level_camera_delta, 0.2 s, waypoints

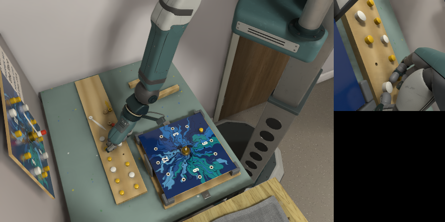R -173 831 477, -22 96 14, -65 -4 -76, 12, tips 17 28 106, 17 66 107, 6 43 74. Base. Camera 840, 0 80 60, 100 1 0

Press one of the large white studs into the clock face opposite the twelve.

R500502500500500500495t500504499i500497499m500500497 B500500500
